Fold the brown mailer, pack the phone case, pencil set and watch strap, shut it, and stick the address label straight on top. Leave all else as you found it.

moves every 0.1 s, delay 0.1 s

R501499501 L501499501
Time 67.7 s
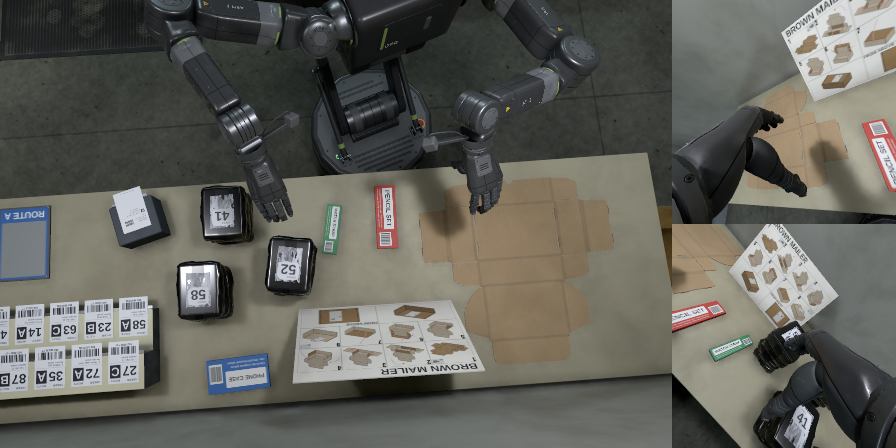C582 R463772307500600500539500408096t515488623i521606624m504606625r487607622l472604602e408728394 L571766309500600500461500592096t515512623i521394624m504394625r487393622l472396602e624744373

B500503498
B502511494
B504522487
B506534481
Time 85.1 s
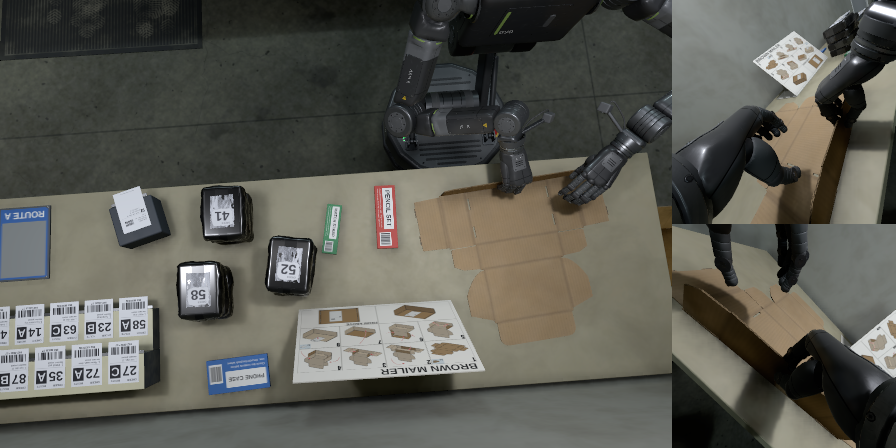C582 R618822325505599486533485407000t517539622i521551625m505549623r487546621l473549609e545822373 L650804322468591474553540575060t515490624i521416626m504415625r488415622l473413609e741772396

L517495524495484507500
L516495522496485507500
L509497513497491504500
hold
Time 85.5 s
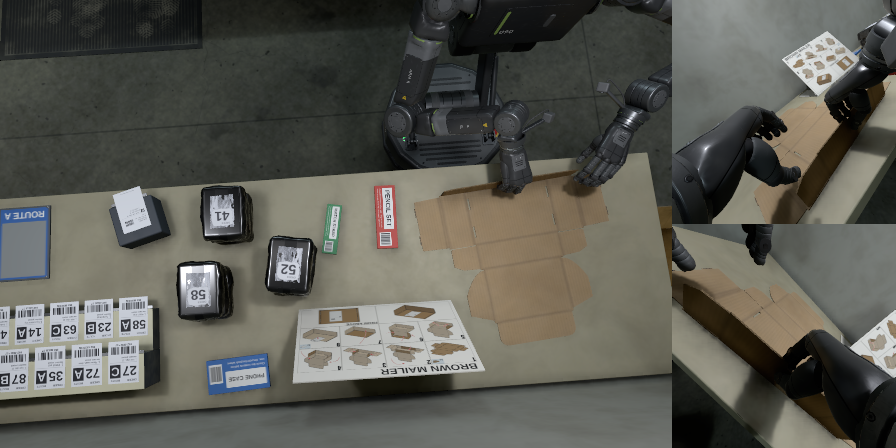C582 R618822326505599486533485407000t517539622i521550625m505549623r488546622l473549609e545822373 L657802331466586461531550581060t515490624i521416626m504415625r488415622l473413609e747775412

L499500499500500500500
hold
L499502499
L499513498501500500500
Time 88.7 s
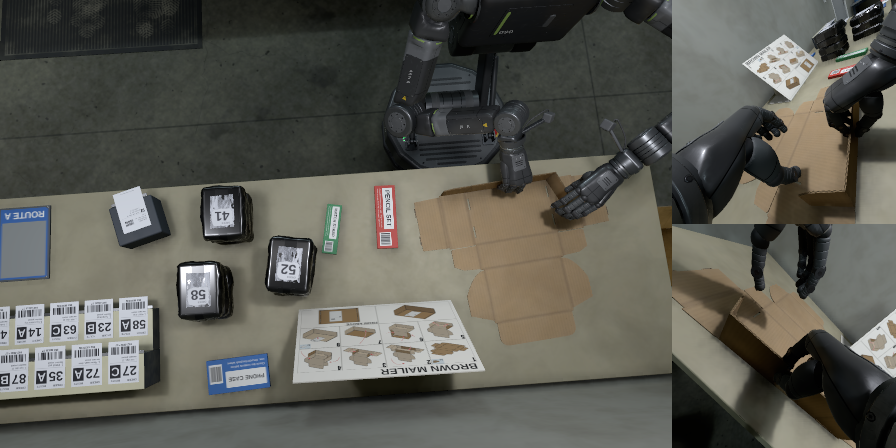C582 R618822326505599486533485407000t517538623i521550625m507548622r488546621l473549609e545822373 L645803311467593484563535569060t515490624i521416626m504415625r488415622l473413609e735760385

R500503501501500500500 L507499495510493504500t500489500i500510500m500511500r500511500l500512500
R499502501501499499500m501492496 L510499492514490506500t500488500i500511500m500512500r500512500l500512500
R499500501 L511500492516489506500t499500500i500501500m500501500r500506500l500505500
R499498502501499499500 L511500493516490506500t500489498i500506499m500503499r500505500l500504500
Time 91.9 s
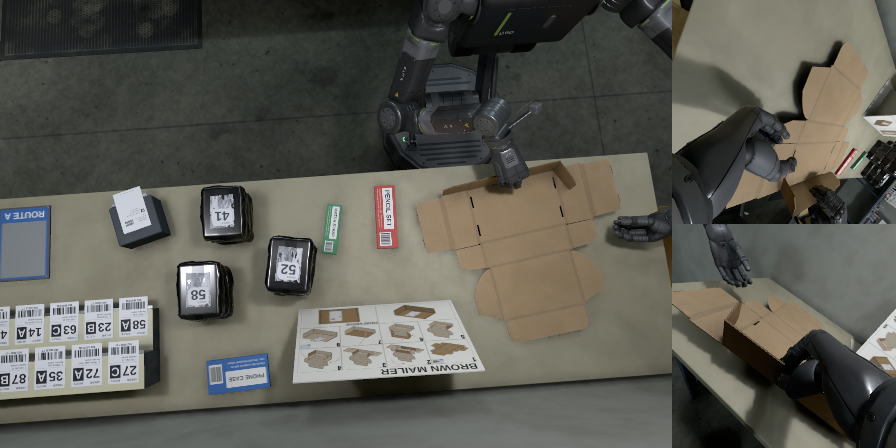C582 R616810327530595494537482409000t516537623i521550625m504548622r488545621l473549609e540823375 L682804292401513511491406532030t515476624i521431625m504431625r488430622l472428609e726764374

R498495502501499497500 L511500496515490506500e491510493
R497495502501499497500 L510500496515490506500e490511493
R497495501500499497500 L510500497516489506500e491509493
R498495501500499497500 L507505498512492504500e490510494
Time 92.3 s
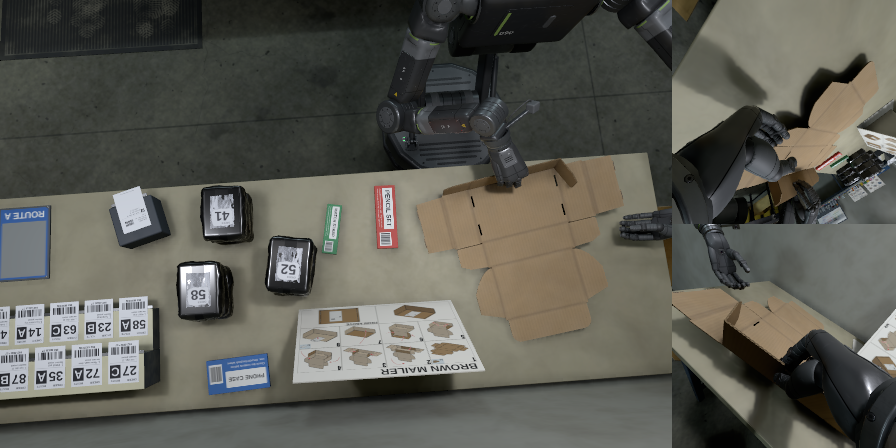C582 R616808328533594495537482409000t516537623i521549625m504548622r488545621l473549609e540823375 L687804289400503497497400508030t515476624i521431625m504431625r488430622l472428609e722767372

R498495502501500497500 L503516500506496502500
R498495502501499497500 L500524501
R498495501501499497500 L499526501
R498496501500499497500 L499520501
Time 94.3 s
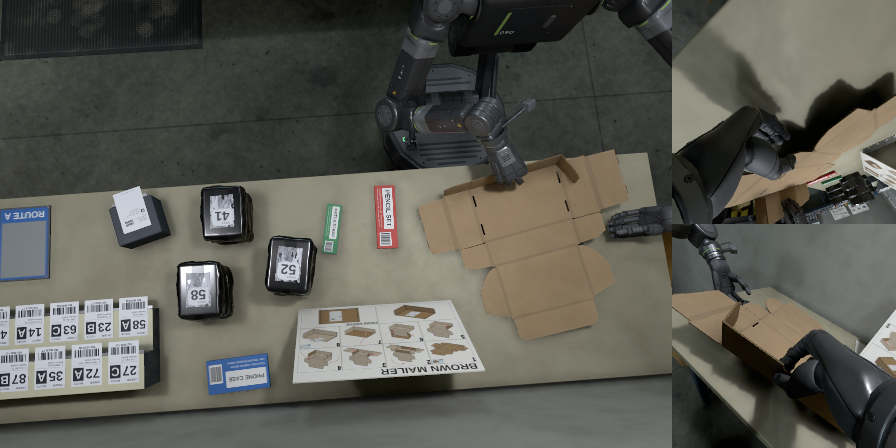C582 R615806329538592496538481409000t517537623i521549625m507548622r488546621l473549609e538823377 L684813290402512483489401495025t515472624i521432625m504432625r488431622l472429609e726771376

L469499498502498495500t500498500m500501500r500504500l500504500
L467503494501502498500t501487496i500508498m500504499e486498486
Rm499492495 L467505492501504500500t500497500i500501500m500501500l500502500e480500481
L467504492501505500500t501491497i500505499m500503499
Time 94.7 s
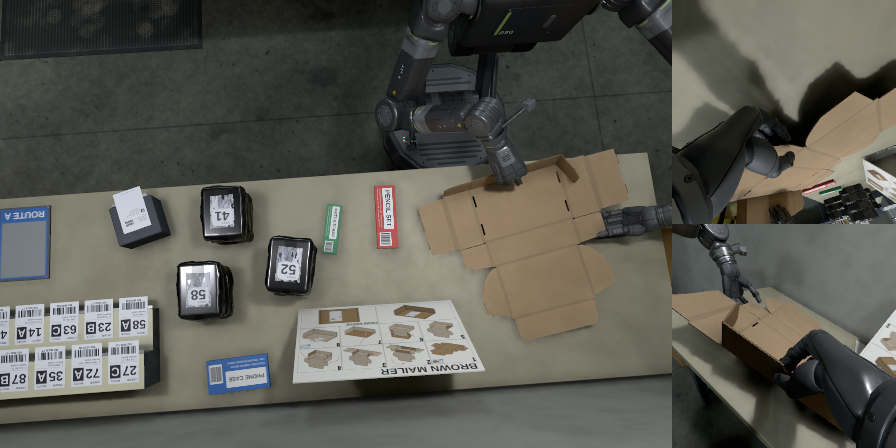C582 R615806328538592496538481409000t516537623i521549625m506547622r488546621l473549609e539823376 L671814288403518482483402492012t516464622i521438624m504435625r488435622l472432609e725768374

L467504493500505500500t499507502i500497501m500499500
Ri497472482m498488492 L469504493500505500500t499504502i500500501m500502501r500503500l500503500
L478502495t499503502i500502501m500503501r500505500l500505500
Rm499490494 L485501497501502500500t500498501i500504500m500504500r500505500l500505500
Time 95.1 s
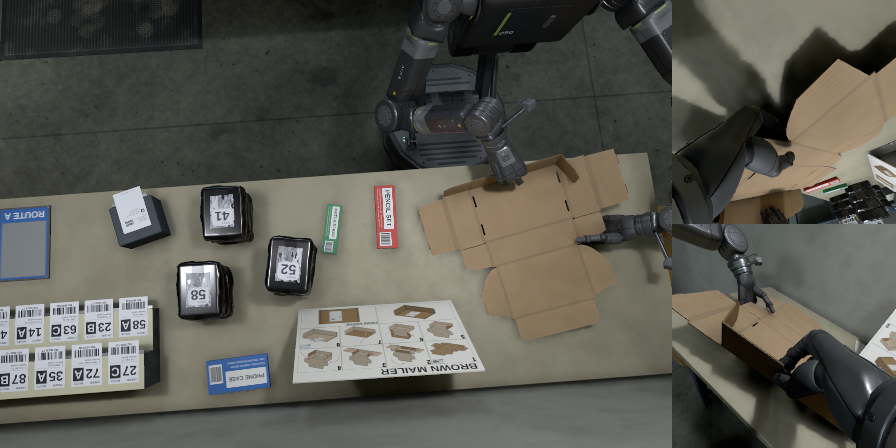C582 R615806328538592496538481409000t516537623i521549625m505547621r488546621l473549609e539823376 L658816285402518489483402493016t515467624i521437625m504437625r488437622l472435609e716770367

Rm500494497 Lt500496500i500505500m500506500r500505500l500505500
Rm501496498 Lt500496500i500505500m500505500r500505500l500505500
Rm501497499 Lt500495500i500505500m500505500r500505500l500505500
Rm501495498 Lt500496500i500506500m500505500r500505500l501505500
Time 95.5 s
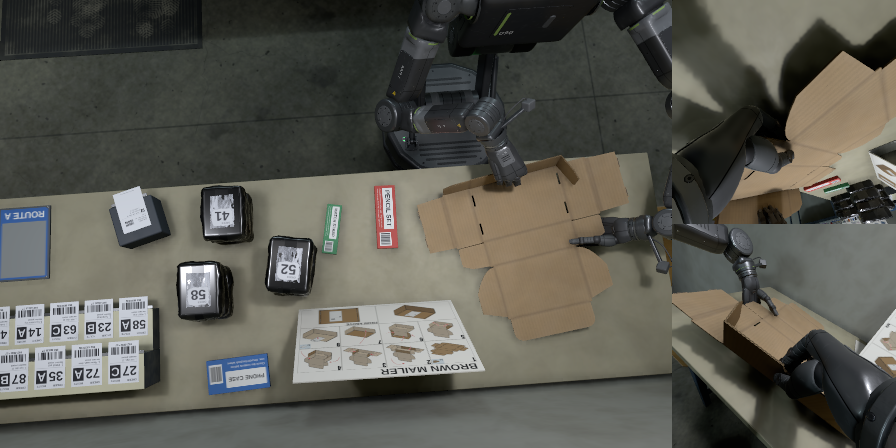C582 R615806328538592496538481409000t516537623i521549625m505547622r488545621l473549609e539823376 L656817284402518490483402492005t515463624i521443626m504443626r488443622l472442609e712770365

Rm500494496 Lt500496500i500501500m500505500r500505500l501505500
Lt500499499i500502499m500501499r500505500l500505500
Lt502481492i499510495m500504497r500504500
Rm500495498 Lt504466482i499519491m501508495r501505498
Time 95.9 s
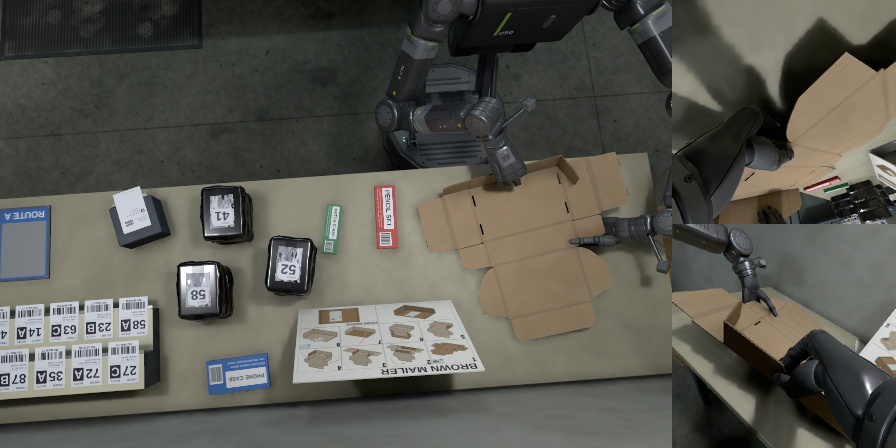C582 R615806328538592496538481409000t516537623i521549625m504547622r488545621l473549609e539823376 L656817284402518490482402492000t515461625i521446625m504446625r487448622l472448609e712770365

Lt506458474i498523488m501511494r501508496
Rm501496498
Rm501497499 Lt507461475
L499499501t506461475
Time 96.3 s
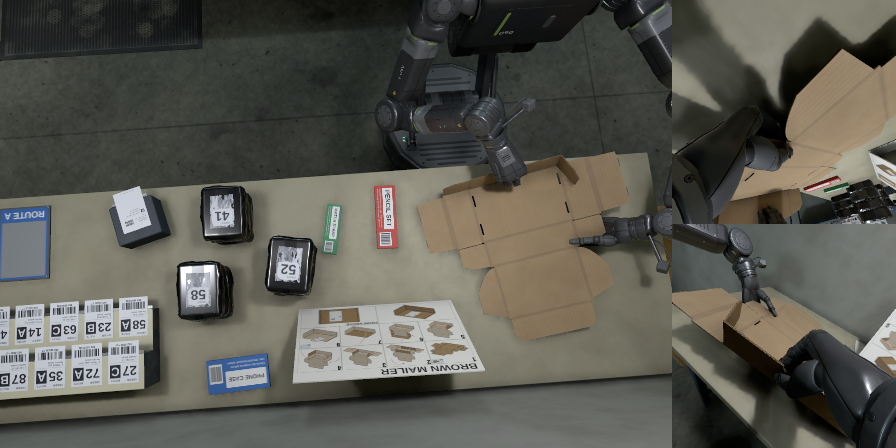C582 R615806328539592496538481409000t516537623i521549625m504547622r488545621l473549609e539823376 L656817284402518490482402492000t516458623i521447625m505447625r487449622l472449609e713770365

R500500501500500500500m501495497 L499499501498500500500
R500502501500500501500 L498499500493502500500
R501504501500501503500 L497498499488504499500
R501505500499501503500m500493496 L497498499486505498500
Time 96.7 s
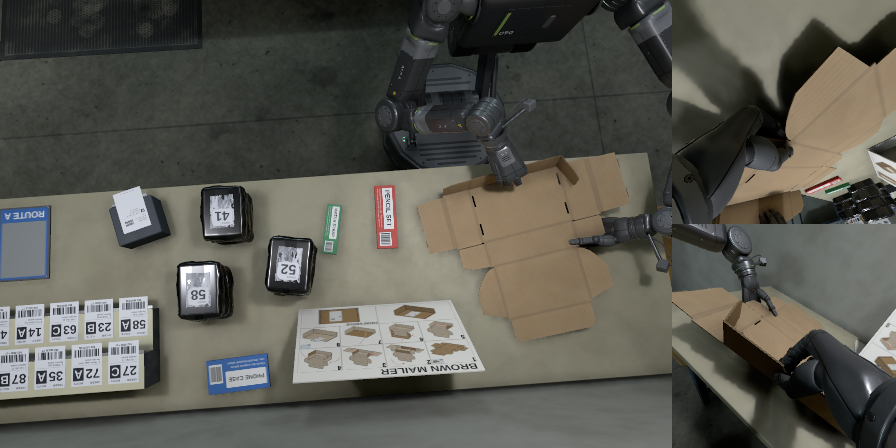C582 R615806328537593496537481409000t516537623i521549625m505547622r488546621l473549609e539823376 L656817284402518491482402499000t517458623i522446625m505447624r487450622l472449609e713771365

R501505500499501503500 L497498499485505498500
R500505500499501503500m499491495 L497498499485505498500
R501504500499501504500m499490493 L497498499485505498500t503462476i497525487e507500505
R501505500499500504500 L497499500485505498500
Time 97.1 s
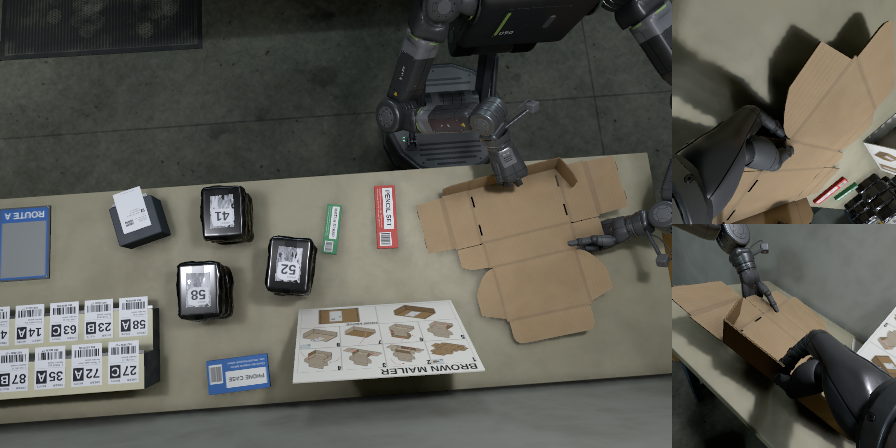C582 R616809328532594494537482409000t517537624i521549625m506547622r488545621l473549609e539823376 L655817283402520494479405522000t518458623i522445625m505448624r488453620l472449609e717772368

R501505500499500503500t503536481m499492495 L497499500485505498500
R501506500499501504500m500496498 L497499500485505498500
R501506500499502504500m500494496 L497499501485506498500t501462476i498527486m500508496r501501500
R502506500499501504500i497472483m499492495r501496498 L497499502485506498500
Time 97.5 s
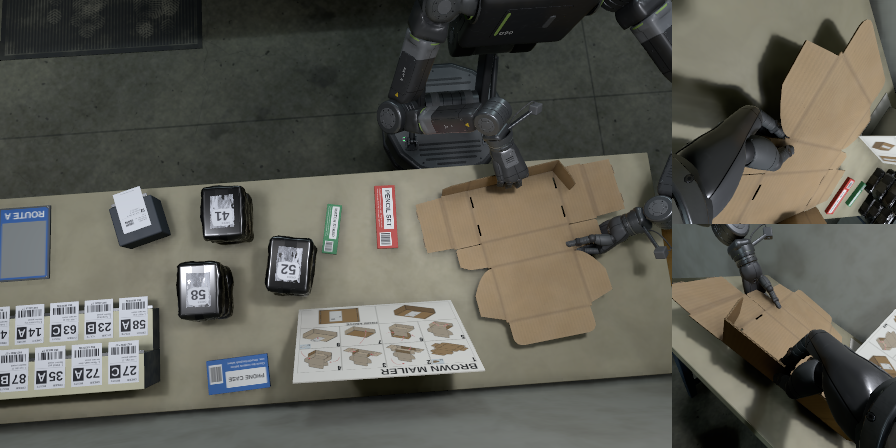C582 R616812328526596493536483408000t516537624i521549625m505547622r488545621l473549609e540823376 L654817283403522497478412543000t519457623i521444626m505449624r488455619l472449609e719773370

R502507500499501504500m500494497 L496499502485506497500
R502507499499501505500 L495500502485506497500t500464477i499528485m500507496r500502499
R501507499499501505500 L496500502486506498500
R501507499499502505500 L496500502486506498500
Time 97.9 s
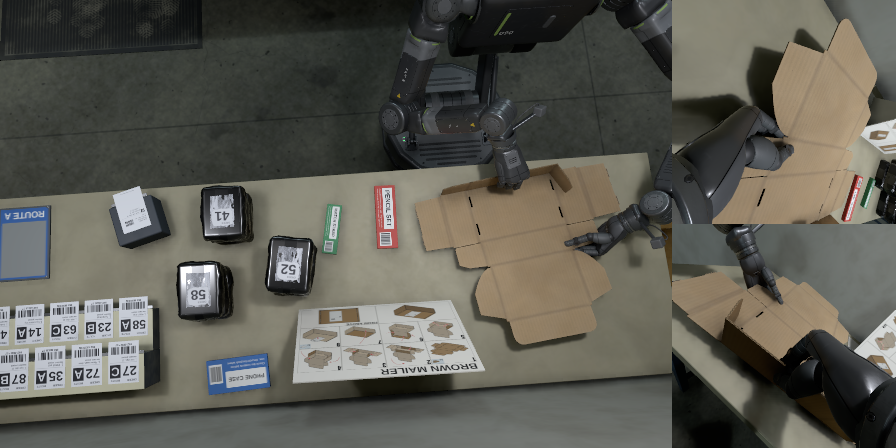C582 R617816327520598491536484408000t516537624i521549625m505547622r489545621l473549609e541823375 L653817283404526499479425562000t519456623i520443626m505449624r489456619l472449609e721775372

R502507499499502504500 L496500502485506497500
R502506499498501504500 L495500504486506496500t499465478i499530484r500499500e503503504
R502506499498501504500 L495502505487506495500e503501503
R502507499499501504500 L494502506487507494500
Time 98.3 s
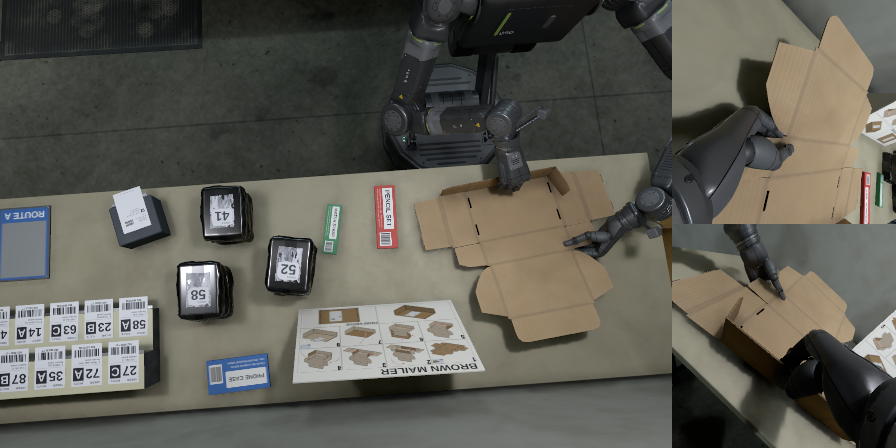C582 R618819327513599489535485408000t516536624i521548625m505547622r489544621l473549609e543823375 L652818283405531501481440577000t519455622i520442626m505449624r489456619l472449609e723777374

R502507498499502504500 L494503507487507494500t497466479r500501500
R502506498498502505500 L494502507487507494500
R501507498499501505500i497474483m500496497 L493503508487507493500t496468480i498532483
R501506497 L492501512487506490500
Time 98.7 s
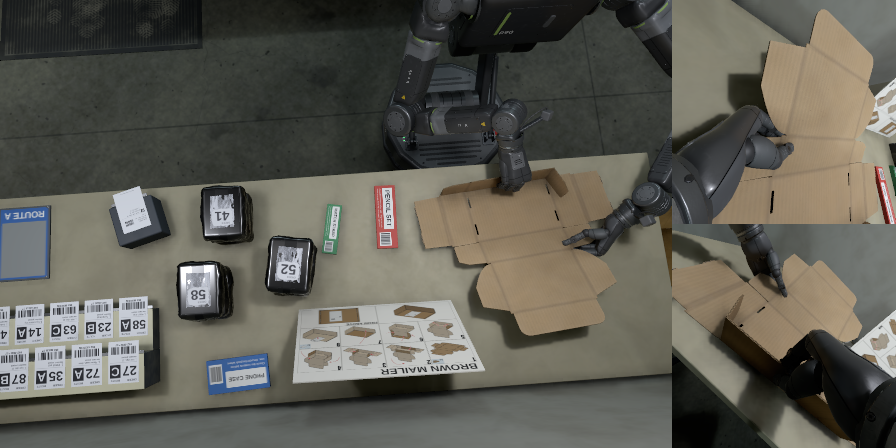C582 R618821327506599487534485407000t516535624i521547624m505546622r489544620l473549609e544823374 L652819284408539501483457589000t520454622i520441626m505449624r488456619l472449609e724778376

R500506498500500501500 L491499515486505487500t495469480r500499500
Rt505541476i498479488 L491498518486505485500
L491499519486505485500t494470481m500510494r501504498
L491501522487504487500t494470481i497531484r502508496
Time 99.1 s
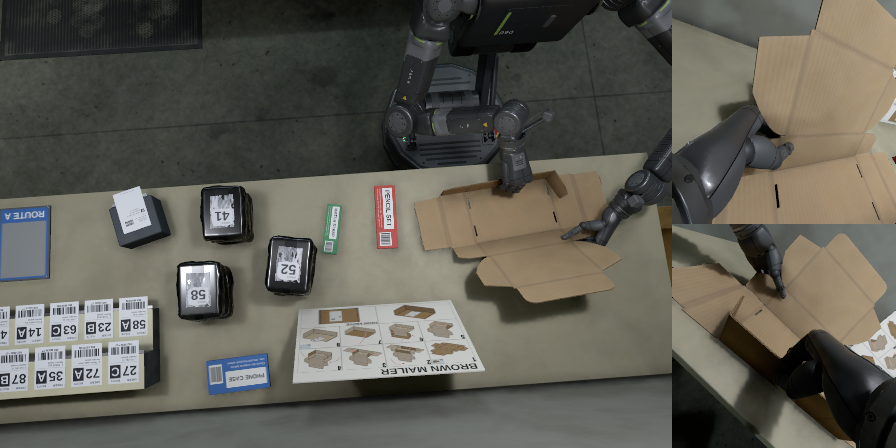C582 R618822326505599487534486407000t516537623i521549625m504547622r488545621l473549609e545822373 L651818288416555495481480596000t520453622i522442626m505446626r487450622l472449609e728774379

Rt505538478i498476487m501493496 L490503525487503489500t494470481r502510494
L489508525491503490500e507514512
Rt505539477i498477487m501494496 L489511523495503491500t493470481m499514492r502514492l502502499e504518510
L490511520497502492500i497528485r503516491
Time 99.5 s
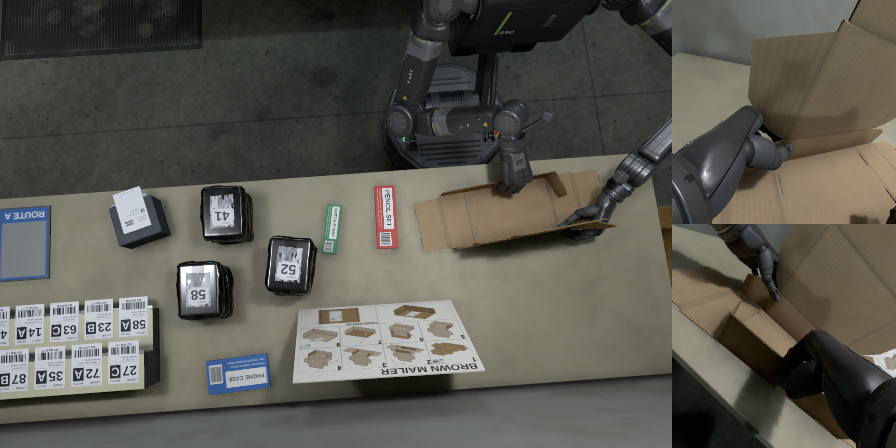C582 R618822326505599486534486407000t516538623i521549625m503548622r488546621l473549609e545822373 L650819295423562485481500598000t518455622i521444626m506444626r487445624l471448610e733775384

L490515520499502493500t504464476i498525487r502511495l502503499
L491516515
L492515510t503469482i498520491m498512494r500509496l501502499
L494510498508500500500t500488495i499508497m499505498r501505498l501502499
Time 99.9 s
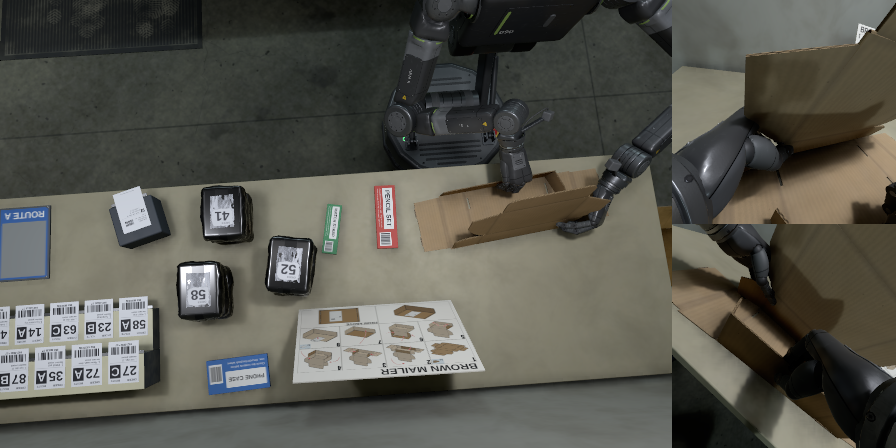C582 R618821326505599486534485407000t516538623i521549625m503548622r488546621l473549609e545823373 L650819299426565482483508598000t518456623i521445625m507443626r487442624l471447610e734779388

L496503486512500502500t499501500i501500500m500501500r501501500l500501500
L498500486510500503500t499502500i502500500m501500500r501500500l500499500
L499498492506500502500t499501500i501499500m501498500r501498500
L502497497t500501500i500498500m501497500r501497500l500497500
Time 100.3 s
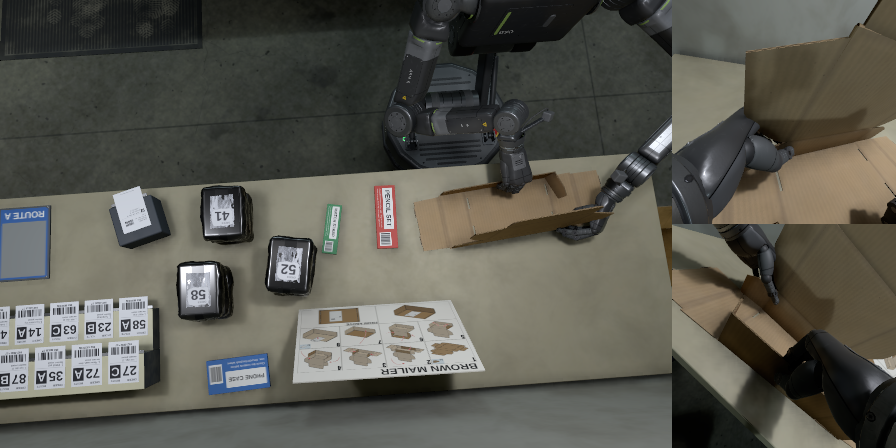C582 R618822326505599486534485407000t516538623i521550625m503549622r488546621l473549609e545823373 L650819295423563489484497599001t517459623i522443626m507443626r488442624l471446610e732775384

L504496498502499501500t500505500i500495499m500495499r501494499l501495500
L505496498502499501500t499512501i500489499m499490500r500492499l501484499
L506496498502499501500t498517501i500483499m498486500r499488499l500482499
L503497499501500501500t498520501i499482500m498484500r499486499l498482500
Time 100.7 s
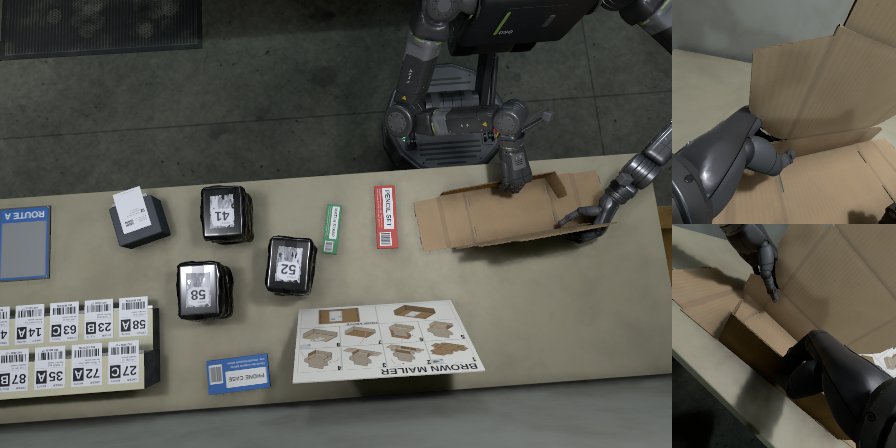C582 R618822326505599486534485407000t516538623i521550625m503549622r488546621l473549609e545823373 L651818294422562490483494598018t517467624i522435625m507434626r489435623l472435610e733773383

Lt499520500i499484500m498484499r499484499l500483500
Lr500488499
Li500496500m499495500l501493499
Lt500503500r500497500
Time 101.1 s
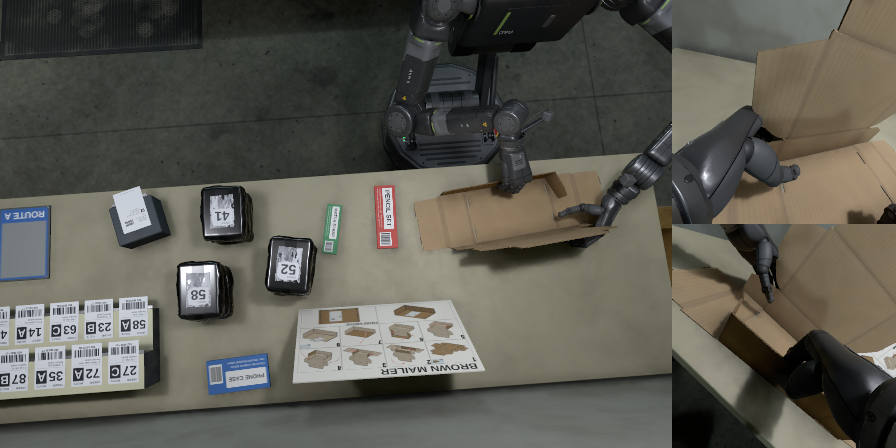C582 R618822326505599486534485407000t516538623i521550625m503549622r488546621l473549609e545823373 L652817294421561491483493598058t515489624i521416625m505416625r488417622l472415609e733772383

hold
L500500499
L500501499
hold
hold
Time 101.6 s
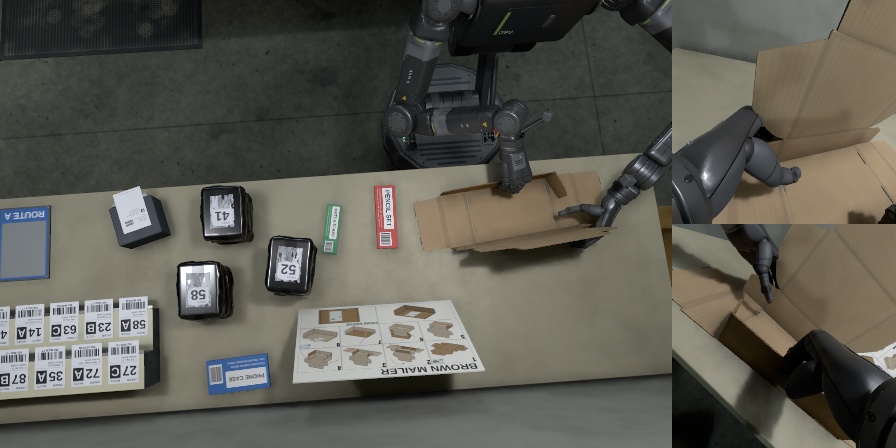C582 R618822326505599486534485407000t516538623i521550625m503549622r488546621l473549609e545823373 L652818294421561491483493598060t515491624i521416625m504416625r488415622l472413609e733772383

hold
L513500510505499500500
L526501518510499501500
L532502512513499501500e512489514
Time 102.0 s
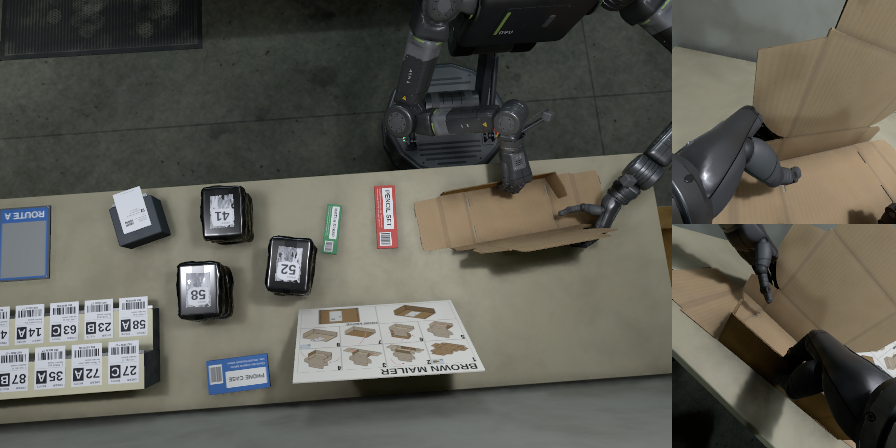C582 R618822326505599486534485407000t516538623i521550625m503549622r488546621l473549609e545823373 L654818295421561492483490598060t515491624i521416625m504416625r488415622l472413609e734771385

Rt505537478 L528502503516500500500e503493503
L523499498516501500500e499495498
L516497501514501500500i500503500
L506491511509500500500
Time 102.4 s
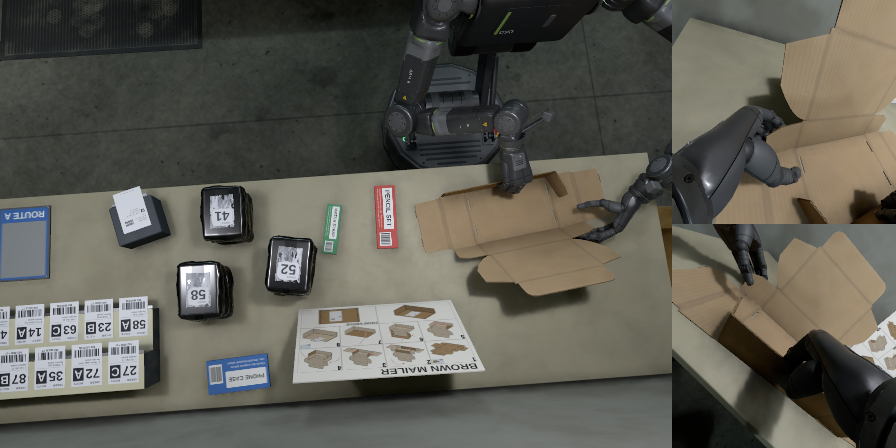C582 R618822326505599486534485407000t516538623i521550625m503549622r488547621l473549609e545822373 L666819299420560505483470594061t515491624i521414625m504416625r488415622l472413609e737768388

L495486522i500503501
L483485522
L472486515
L467491505500501500500i499504500
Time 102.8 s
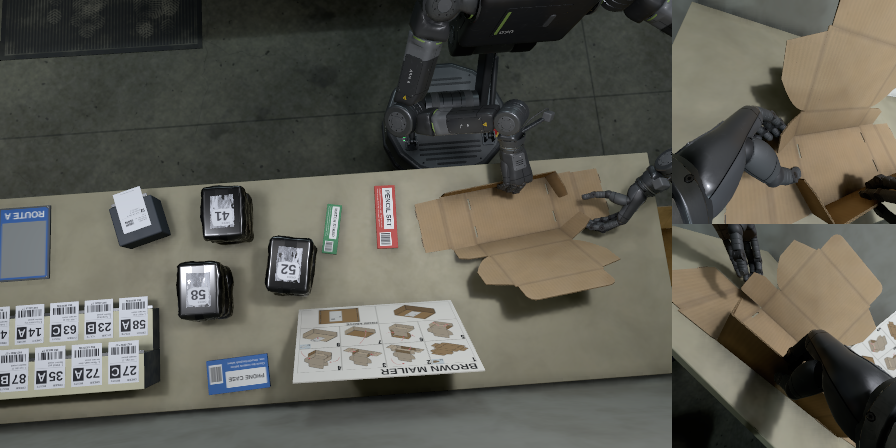C582 R618822326505599486534485407000t516538623i521550625m503549622r488547622l473549609e545822373 L665814306420560509482462591061t515491624i521414626m504416625r488415622l472413609e739765391

L466495499
L468500495
L472503493e486499482
L478507494i501500499e488499485
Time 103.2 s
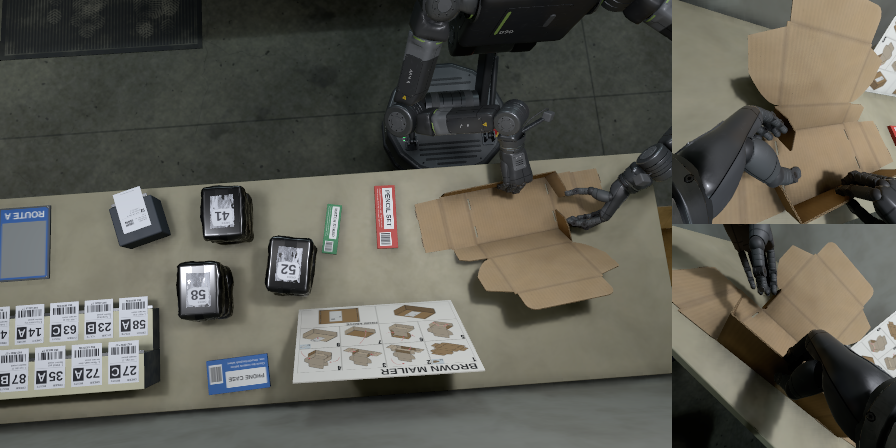C582 R618822326505599486534485407000t516538623i521550625m503549622r488547622l473549609e545822373 L652812306420560510483462591059t515491624i520418626m504416625r488415622l472413609e735764385

L485509497
L488512499i501499500
L489510499i500498500
L492507500i500498500
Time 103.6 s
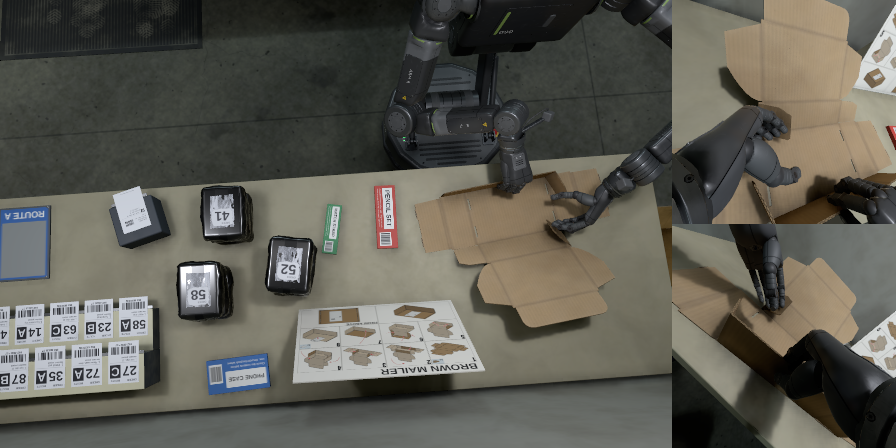C582 R618822326505599486534485407000t516538623i521550625m503549622r488547622l473549609e545822373 L644816304420560510483462591059t515491624i521418625m504416625r488415622l472413609e731764380

L497502500i500498500
hold
hold
L503480505
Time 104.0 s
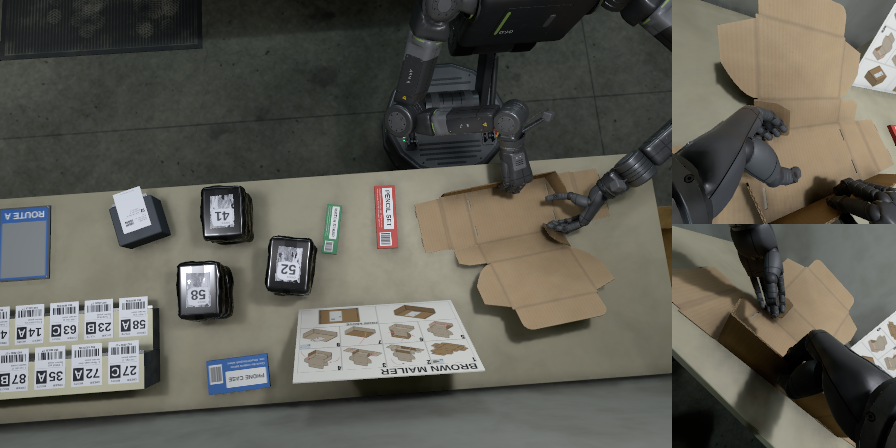C582 R618822326505599486534485407000t516538623i521550625m503549622r488547622l473549609e545822373 L643817304420560510483463591060t515491624i521416625m504416625r488415622l472413609e730765379

L506463509499501500500t500497500i500503500m500503500r500503500l500504500
L508463508496504498500t500491500i500509500m500509500r500508500l500510500
L506476504494508497500t500488500i500512500m500512500r500512500l500512500
L506488499492512496500t500494500i500503500m500501500r500506500l500505500
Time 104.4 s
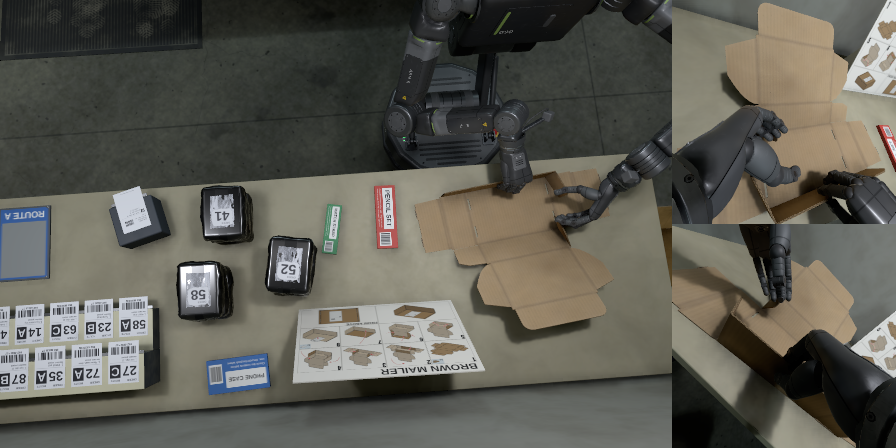C582 R618822326505599486534485407000t516538623i521550625m503549622r488547622l473549609e545822373 L645807307421561510485465592053t515488624i521420625m504420626r488419622l472418609e733761382

L505496496490514496500t501480496i500509498m500504498r500505500l500504500
L505499496489514495500t500501500i500502500m500503500e501502501
L505499496489514495500t500501500i500500501m500501500e500502500
Rt504537479i498476486r501494497 L505499497488514495500t501488497i500507499m500504499
